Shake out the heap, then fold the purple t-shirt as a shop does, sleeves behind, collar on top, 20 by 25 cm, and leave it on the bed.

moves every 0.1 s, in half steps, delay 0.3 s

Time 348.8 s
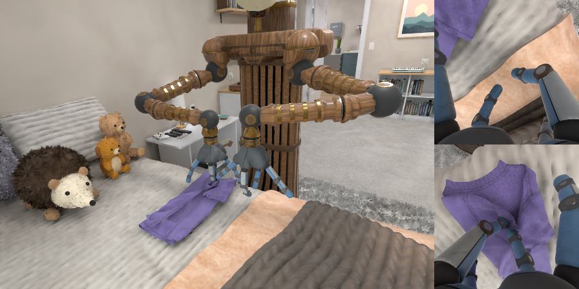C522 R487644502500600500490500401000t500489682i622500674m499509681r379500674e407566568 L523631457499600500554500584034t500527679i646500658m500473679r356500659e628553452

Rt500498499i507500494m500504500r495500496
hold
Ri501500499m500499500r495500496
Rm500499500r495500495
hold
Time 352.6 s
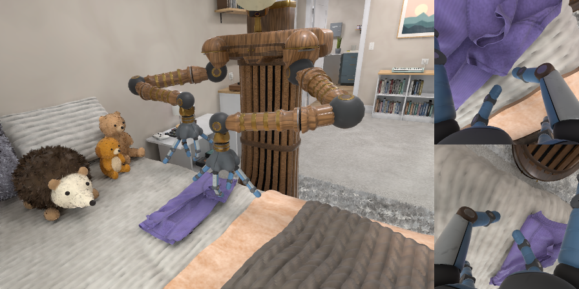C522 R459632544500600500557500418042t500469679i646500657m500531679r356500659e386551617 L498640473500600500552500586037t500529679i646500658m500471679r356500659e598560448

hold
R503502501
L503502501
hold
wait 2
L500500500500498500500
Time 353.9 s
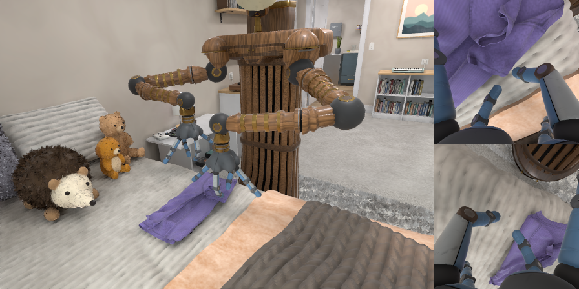C522 R459632544500600500558500418042t500469679i646500657m500531679r356500659e386552617 L498641473500600502548498588037t500529679i646500658m500471679r356500659e599561448

L501520502503486501500
L501526502503488501500
L501530502500490500500
L501526502500494500500
L501520502500496500500e496502501
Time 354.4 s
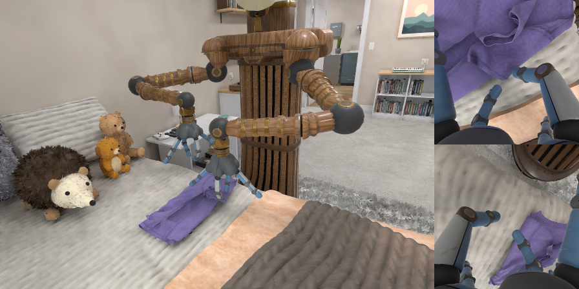C522 R459632544500600500558500418042t500469679i646500657m500531679r356500659e386552617 L497645473500600506535494593037t500529679i646500658m500471679r356500659e599565449

hold
hold
hold
hold
hold
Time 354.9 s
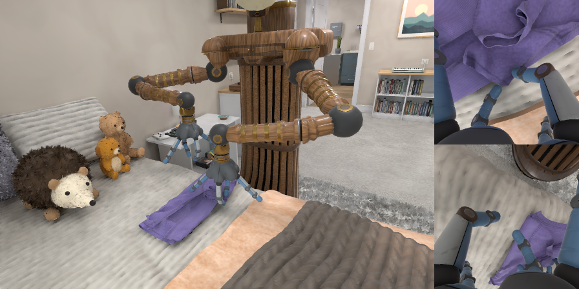C522 R459632544500600500558500418042t500469679i646500657m500531679r356500659e386551617 L497650473500600506531494595037t500529679i646500658m500471679r356500659e599568450

L501502502
L501504502
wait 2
L501504502
hold
Lm501499500
L503504501
hold
L501504502t500501500
hold
L501506502
hold
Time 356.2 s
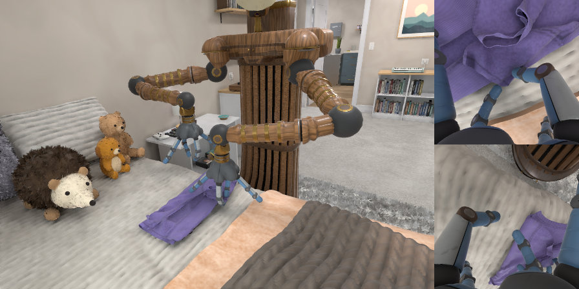C522 R459632544500600500558500418042t500469679i646500657m500531679r356500659e386552617 L497650473500600506531494595037t500529679i646500658m500472678r356500659e599568450

hold
Lt500498500m501500501r498500498
Lt500496500m500503501
Lt500496500
Lt500495500m500503501
Lt500495500m500504500
L502504503t500495500
Lt500495500m500504501
Lt500495500m500503501
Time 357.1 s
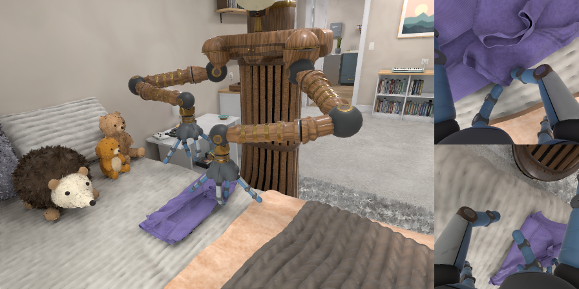C522 R459632544500600500558500418042t500469679i646500657m500531679r356500659e386552617 L497650473500600506531495595030t500525679i646500658m500475678r357500660e599568450

Lt500495500m500504501
L501506502t500495500m500505500
Lt500495500m500505500
Lt500494499m500505500
L503506501t500499499m500505500
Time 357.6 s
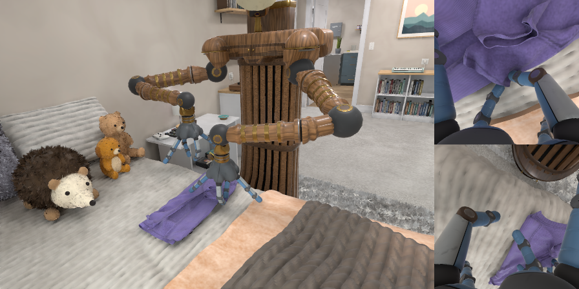C522 R459632544500600500558500418042t500469679i646500657m500531679r356500659e386552617 L497650473500600506531494595018t500518679i646500658m500480679r357500660e599568450

Lm500505500
Lm500505500
Lm500504500
Lm500504500
Lm500505502
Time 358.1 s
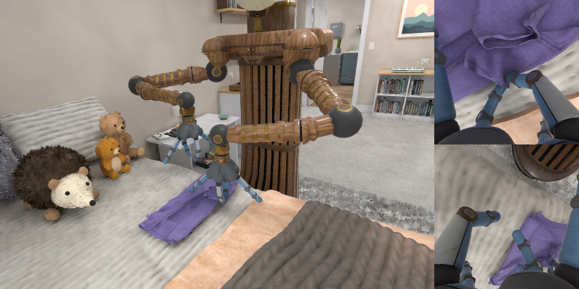C522 R459632544500600500558500418042t500469679i646500657m500531679r356500659e386552617 L497650473500600506531494595006t500514678i646500658m500488678r357500660e599568450

Lm500505502
Lm501505501
Lt500495498i499500501m500506496r498500498
L502508503t500490495i496500504m500512491r502500501
Lt500485492i491500507m500518487r506500505
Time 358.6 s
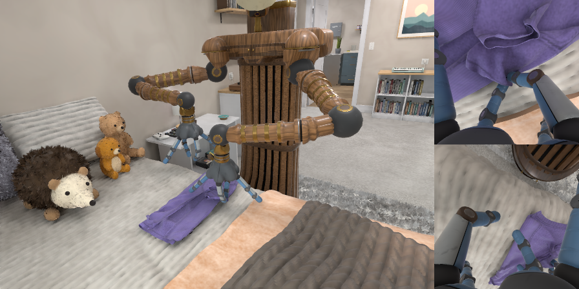C522 R459632544500600500558500418042t500469679i646500657m500531679r356500659e386552617 L497650473500600506531495595001t500516679i646500658m500495680r357500660e599568450

L502506503i491500508r508500506
L502504503i492500506r506500505
Lt500488493i492500506r505500503
Li492500506r502500501
L502506503i492500505r502500501
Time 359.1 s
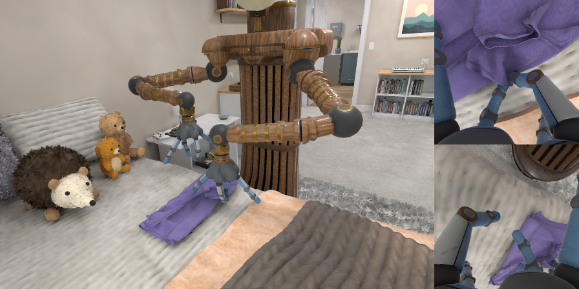C522 R459632544500600500558500418042t500469679i646500657m500531679r356500659e386552617 L497650473500600506531494595000t500514679i639500664m500495680r365500667e599568450

Li494500504r506500503
Li498500501r506500504
Li496500502r506500504
Li497500502r506500503
Li496500502r502500501
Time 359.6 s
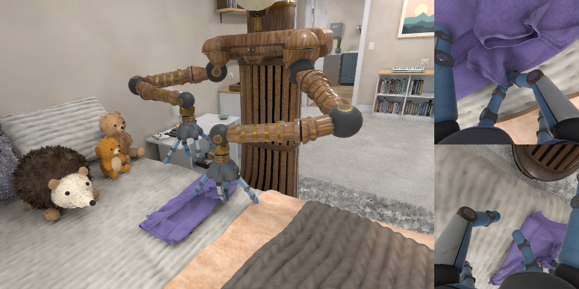C522 R459632544500600500558500418042t500469679i646500657m500531679r356500659e386551617 L497650473500600506531494595000t500514678i627500672m500495680r371500671e599568450

Li497500502
Li499500501r502500501
Li498500501r502500501
Li501500499
Li503500498
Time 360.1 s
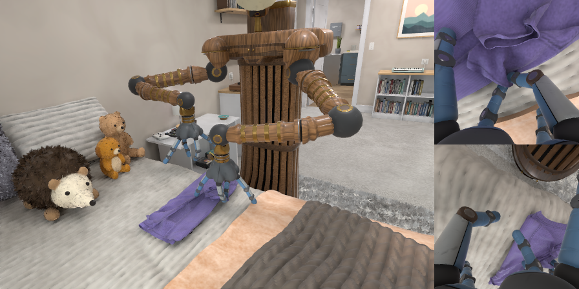C522 R459632544500600500558500418042t500469679i646500657m500531679r356500659e386552617 L497650473500600506531495595000t500514678i623500674m500495680r377500674e599568450

Li500500499r502500500
Li498500501
Lr502500501
Li496500502r504500502
Li497500501
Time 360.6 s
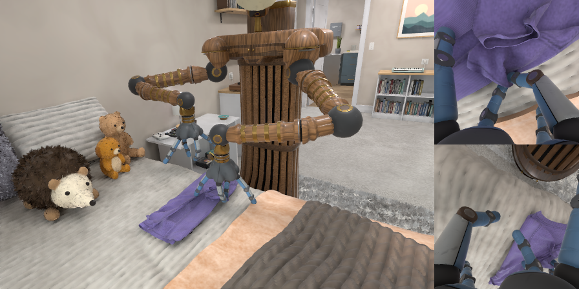C522 R459632544500600500558500418042t500469679i646500657m500531679r356500659e386552617 L497650473500600506531495595000t500514678i623500674m500495680r380500675e599568450

hold
Li498500501
Li496500501
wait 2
L502498503
L502490503500498500500
L499480503498498501500
L498474504497498499500
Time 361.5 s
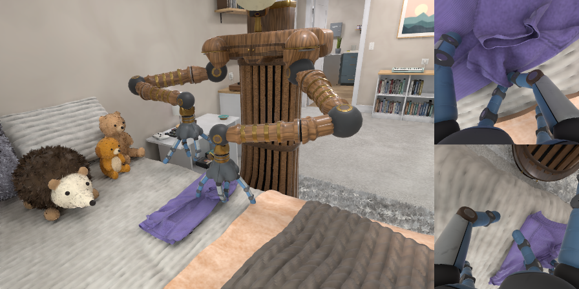C522 R459632544500600500558500418042t500469679i646500657m500531679r356500659e386552617 L497650473500600506531494595000t500514678i615500677m500495680r382500676e599568450

L497474507496496501500
L497474509496494501500
L496476512497492499500
L494478513497492499500
L493482512496494501500
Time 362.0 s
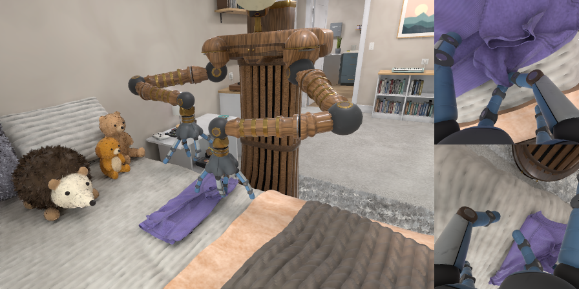C522 R459632544500600500558500418042t500469679i646500657m500531679r356500659e386551617 L497644474500600503528497596000t500514678i615500677m500495680r384500677e598566449

L495488511e483482497
L497494507e491486497
L501500502500498500500
L503502501
hold
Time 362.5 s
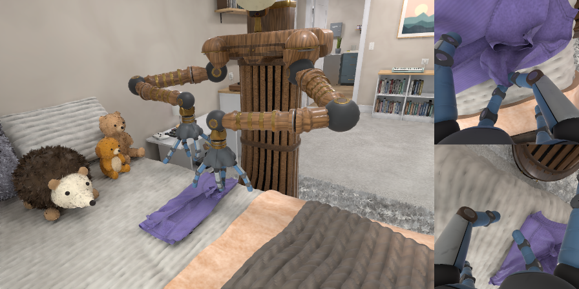C522 R459632544500600500558500418042t500469679i646500657m500531679r356500659e386552617 L495639477500600500523500597000t500514678i615500677m500495680r384500677e595562449

hold
hold
hold
hold
hold
L501500502
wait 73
L501498504500498500500
L497492509500494500500
L493488514500492500500
L491486516500490500500
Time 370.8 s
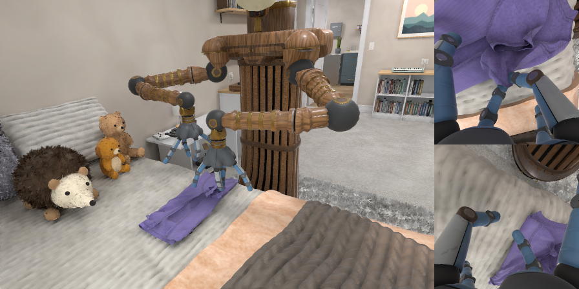C522 R459632544500600500558500418042t500469679i646500657m500531679r356500659e386552617 L495638477500600500522500598000t500514678i615500677m500495680r384500677e595562448

L489486519498486501500
L487490523498484501500
L486496526499484498500
L484500527500486500500
L484500530500486500500
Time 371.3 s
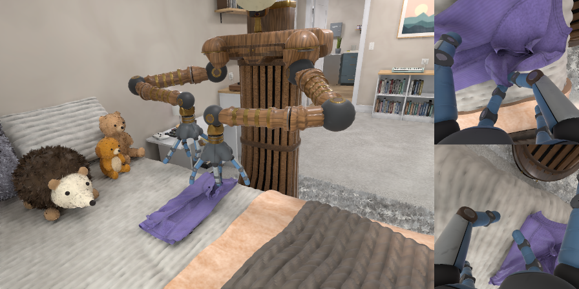C522 R459632544500600500558500418042t500469679i646500657m500531679r356500659e386552617 L492635481500600500512500599000t500514678i615500677m500495680r384500677e592562448

L484502530500484500500e471500503
L482504531500484500500e469502504
L484508530500486500500e472506504
L487516528501488502500
L488520522501488502500
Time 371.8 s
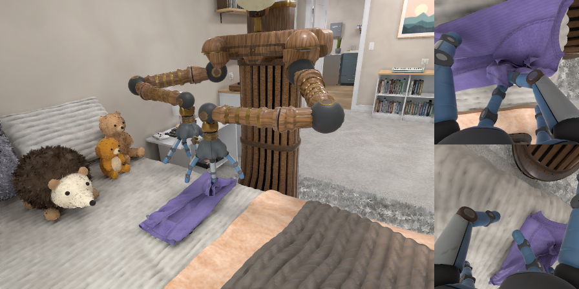C522 R459632544500600500558500418042t500469679i646500657m500531679r356500659e386552617 L487634489500600500496500600000t500514678i615500677m500495680r384500677e584563449

L491518518500490500500
L494514513500494500500
L499508506
L501504502
hold
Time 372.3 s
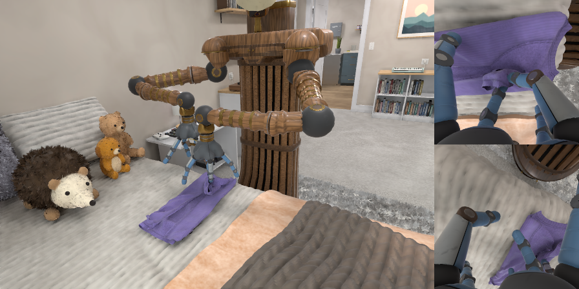C522 R459632544500600500558500418042t500469679i646500657m500531679r356500659e386552617 L483638495501600500485500599000t500514678i615500677m500495680r384500677e577567451

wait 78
L499502506
L494504513
L492508517498498501500
L491510518
L489512519500502500500
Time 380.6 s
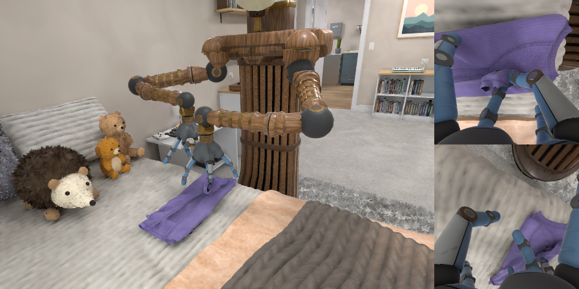C522 R459632544500600500558500418042t500469679i646500657m500531679r356500659e386552617 L483639496500600500485500599000t500514678i615500677m500495680r384500677e576568451

L491512518500504500500
L494512516500504500500e485498503
L496510512501504502500e489496502
hold
hold
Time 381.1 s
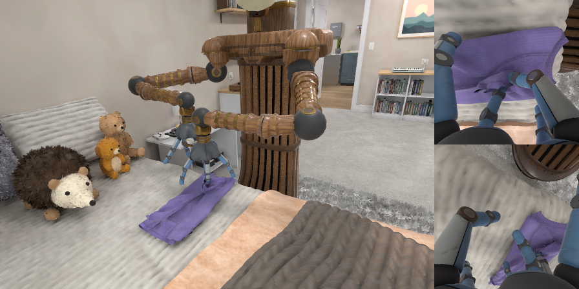C522 R459632544500600500558500418042t500469679i646500657m500531679r356500659e386552617 L479642501500600500486501599000t500514678i615500677m500495680r384500677e571570453

L503502501
hold
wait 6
L501498502t500489494i502500499m500517489r499500499
Lt500496497i511500495m500506494r489500494
L503496501t500504499i523500488m500490498r476500485
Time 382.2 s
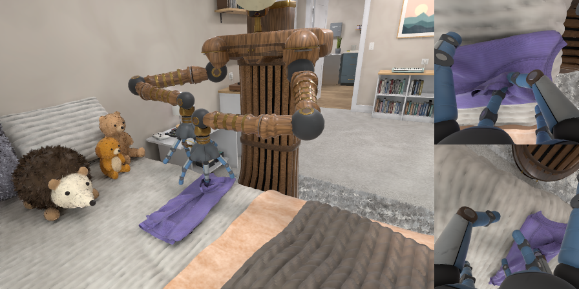C522 R459632544500600500558500418042t500469679i646500657m500531679r356500659e386552617 L478643502500600500487500599000t500514678i615500677m500495680r384500677e570570453

L503496501t500509501i522500487m500482500
Lt500511502i516500489m500481500r484500489
Lt500507502i511500491m500487502r490500492
Lt500502500i512500490m500495501r493500495
Li510500491r495500496
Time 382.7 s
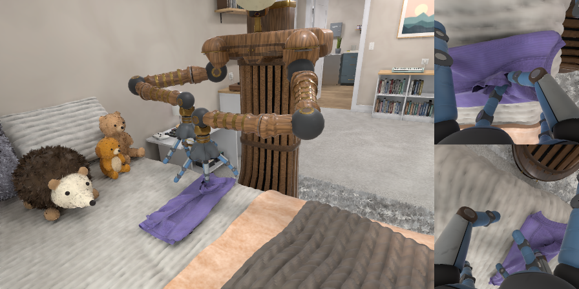C522 R459632544500600500558500418042t500469679i646500657m500531679r356500659e386552617 L478642502500600500487500599014t500519678i637500665m500486678r363500664e570569453

Li504500496
hold
Lr497500497
Lr497500497
Lr495500496
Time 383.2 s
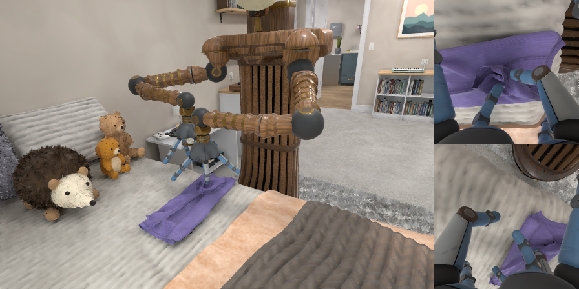C522 R459632544500600500558500418042t500469679i646500657m500531679r356500659e386552617 L478642502500600500487500599026t500523679i646500657m500477679r357500660e570569453

Lr495500496
L503498501t500503500m500497500r496500496
L502486503t500508500m500492500r499500499
L503470505499502498500
L507460507499506498500r497500497
L510458508500510500500r498500498
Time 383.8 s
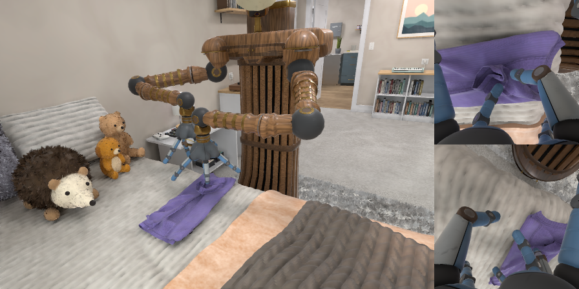C522 R459632544500600500558500418042t500469679i646500657m500531679r356500659e386552617 L478641502500600500487500599029t500524679i646500657m500476679r355500658e570569453

L517466503500520500500e506470491
L523478499500528500500r497500497e513472491
L529486493500532500500r497500497e523482492
L532490491500532500500e529482490
L536492488502532499500
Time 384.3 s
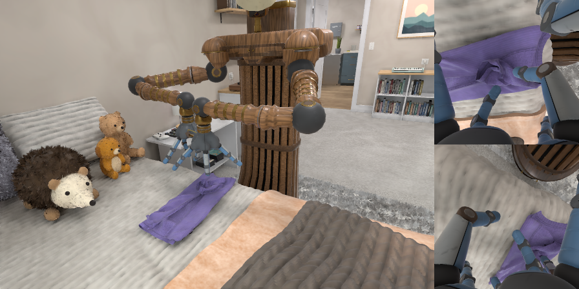C522 R459632544500600500558500418042t500469679i646500657m500531679r356500659e386552617 L481631504500600499500501600042t500531679i646500657m500469679r356500660e570563452

L536494488501532497500
L534498489499530498500
L533500492500530500500
L533500495500532500500
L531500496500532500500e526482495
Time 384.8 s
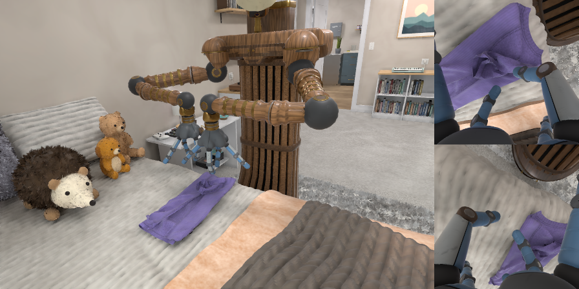C522 R459632544500600500558500418042t500469679i646500657m500531679r356500659e386552617 L490628501500600499531500595042t500531679i646500657m500469679r357500660e579559449

L530502494500530500500
L530502494502530499500
L531502496501532497500
L531502496499532498500
L531500499500532500500
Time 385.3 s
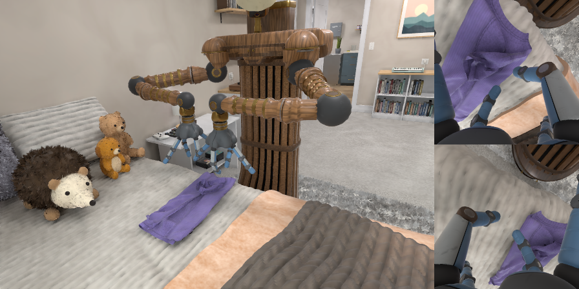C522 R459632544500600500558500418042t500469679i646500657m500531679r356500659e386552617 L498628499500600500558501581042t500531679i646500657m500469679r357500660e588557448

L531500499500530500500
L531502499500530500500
L529502497500532500500e526484499
L529502500500532500500e522480500
L527502501499530498500
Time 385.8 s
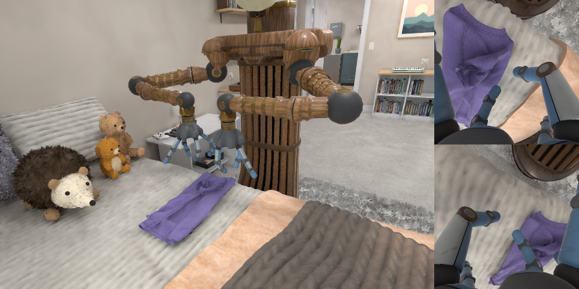C522 R459632544500600500558500418042t500469679i646500657m500531679r356500659e386552617 L506628498500600500581500559042t500531679i646500657m500469679r357500660e596555447

L527502504500532500500
L528502503502532499500
L528506503501530497500
L527508504500532500500
L527508504500532500500
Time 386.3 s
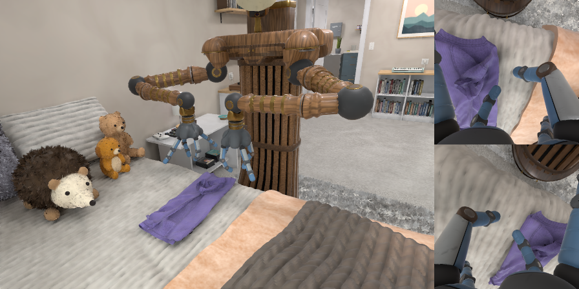C522 R459632544500600500558500418042t500469679i646500657m500531679r356500659e386552617 L514628498500600500595501531042t500531679i646500657m500469679r357500660e603552447

L525508505500530500500
L523508506500528500500e516486502
L521508506500524500500
L515506504500518500500
L511504505500512500500
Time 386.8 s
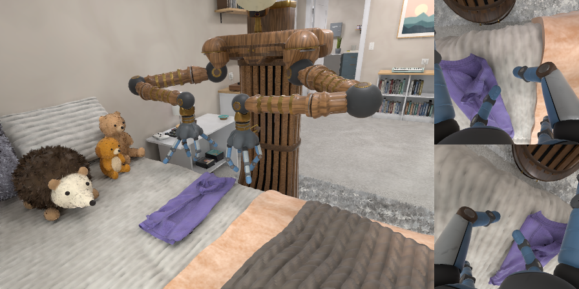C522 R459632544500600500558500418042t500469679i646500657m500531679r356500659e386552617 L521630499500600500600500501042t500531679i646500657m500469679r357500660e610551448

L507504503499506498500
hold
L501502502500500500500
hold
R502500499t500497500m500503500
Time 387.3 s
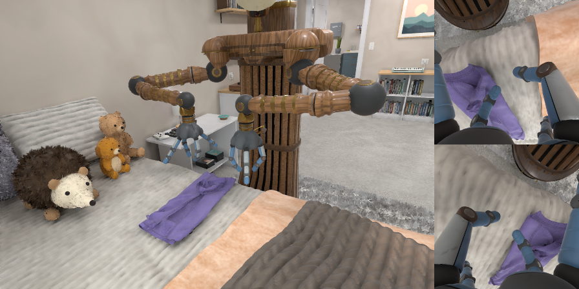C522 R459632543500600500558500418042t500469679i646500657m500531679r356500659e386552617 L524631500500600499599500488042t500531679i646500657m500469679r357500660e612550448

R503498486500498500500t500492500m500508500
R506496472500494500500t500487500m500514500
R507492457500490500500t500486500m500514500
R508488444500488500500t500491500
R511488433500486500500
R511490423500484500500e516486427
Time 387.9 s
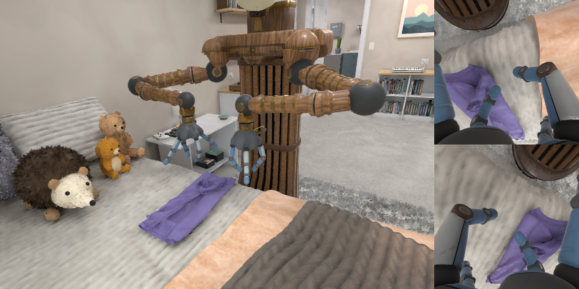C522 R460631539500600500560500420061t500459679i646500657m500540679r356500659e387551613 L524631500500600499599500488042t500531679i646500657m500469679r357500660e613550448

R510496421500484500500e519488427
R509498420498486501500e523496430
R511500418497486499500e523496434
R512502420497486499500
R510504421498488501500
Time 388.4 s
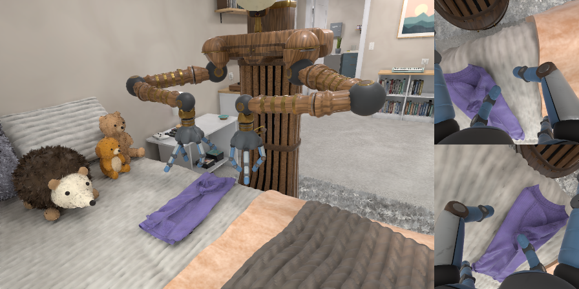C522 R463628518500600501571501430074t500453679i646500657m500547679r356500659e391549595 L524631500500600499599500488042t500531679i646500657m500469679r357500660e613550448

R510504421498488501500 L501500502
R507504421497486499500
R505504420497486499500e533494442
R501508422498490501500
R498514422497492502500
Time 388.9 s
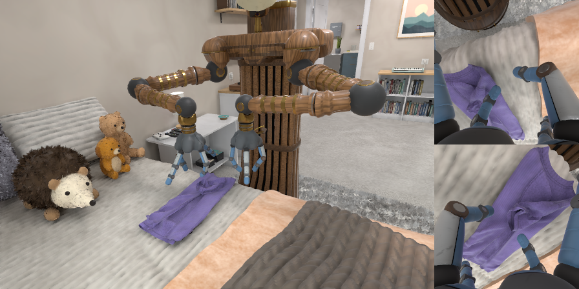C522 R466629495500600501580501440074t500453679i646500657m500547679r356500659e399549576 L524631500500600499599500488042t500531679i646500657m500469679r357500660e613550448

R496528428496494501500
R493540440496494501500
R496552464e522524476
R498558489e512526489
R497552502e504524499
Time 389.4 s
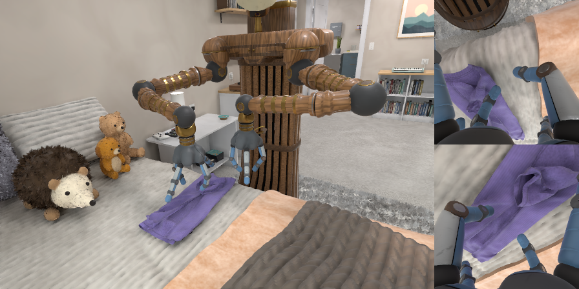C522 R465633473500600501585500447074t500453679i646500657m500547679r356500659e409551561 L524631500500600499599500488042t500531679i646500657m500469679r357500660e613550448

R498538504e503518501
R499520503
R499506503500500500500
R499500503
hold
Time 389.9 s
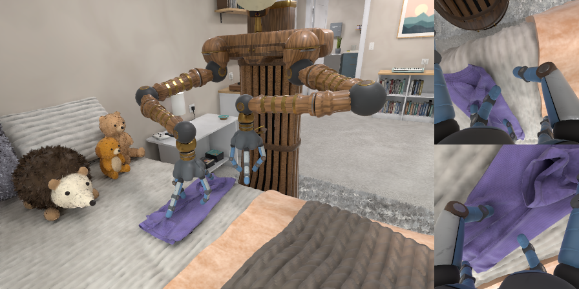C522 R465646470500600500586500448074t500453679i646500657m500547679r356500659e412558558 L524631500500600500599500488042t500531679i646500657m500469679r357500660e613550448

hold
hold
hold
R498500504
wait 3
R501504502
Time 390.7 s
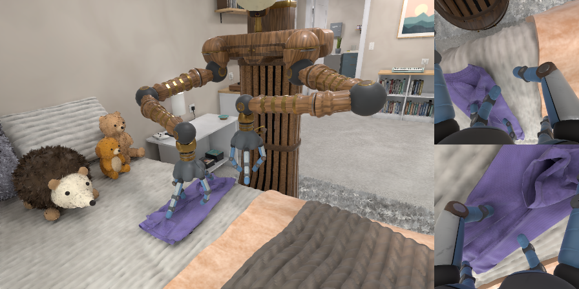C522 R465646470500600501586500448074t500453679i646500657m500547679r356500659e412558558 L524631500500600500599500488042t500531679i646500657m500469679r357500660e613550448

R501508502
R499510503
R499510503
R499512503
R499512503
R499510503
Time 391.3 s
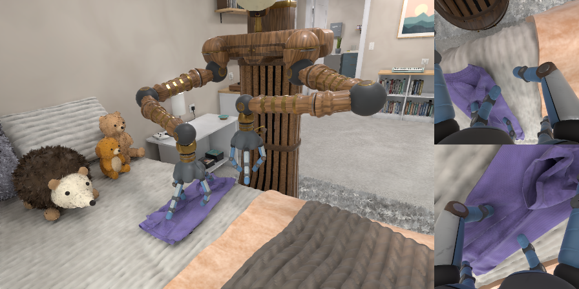C522 R465648470500600501586500448074t500453679i646500657m500547679r356500659e412559558 L524631500500600500599500488042t500531679i646500657m500469679r357500660e613550448

R501508502
R499506503
hold
hold
hold
Rm500501501
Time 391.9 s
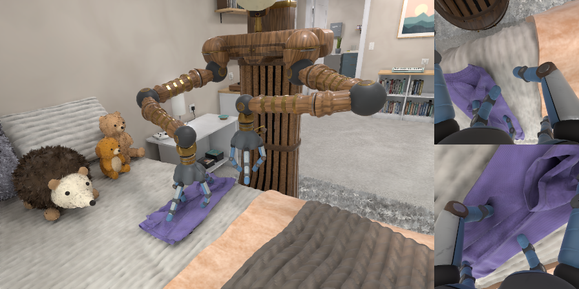C522 R465650470500600500586500448074t500453679i646500657m500547678r356500659e413561558 L524631500500600500599500488042t500531679i646500657m500469679r357500660e613550448

hold
hold
R499502503
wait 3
Rm499501500
hold
hold
Rt500494500m499507501
Rt500486499m499514500
Rt500479499m499522500
Rt500478499m500524499
Rt500483499m500520499
R501504504t500494500m500515499
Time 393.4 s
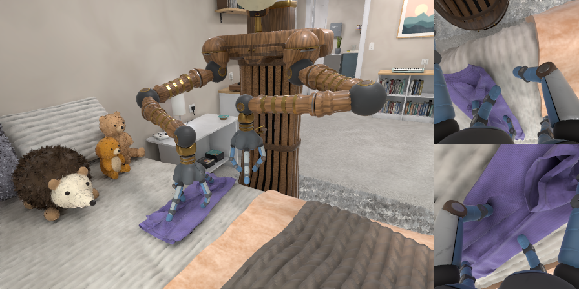C522 R465650470500600500586500448083t500448679i646500657m500550679r356500659e413561558 L524631500500600500599500488042t500531679i646500657m500469679r357500660e613550448

Rt500505501i499500501m501494500r499500499
R499502503t500514500i493500506m501481499r502500502
Rt500518499m501473498r507500505
R498502504i492500506r509500507
R496502505t500510499i492500506m500485498r509500507
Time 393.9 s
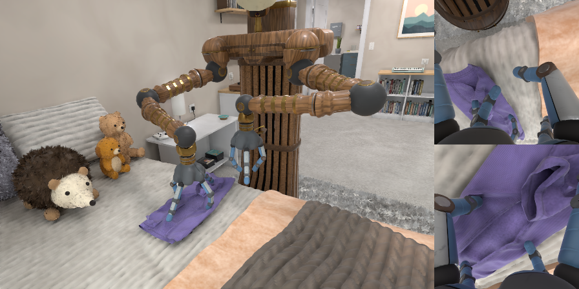C522 R465650470500600500586500448125t500428678i646500658m499573678r356500659e412561559 L524631500500600500599500488042t500531679i646500657m500469679r357500660e613550448

Rt500506500i492500506m500493500r505500504
R497502502i492500505m500498501r502500501
Rt500502501i492500505r499500499
R498504504i493500504m500501501r497500498
Ri498500502m500501501r498500499
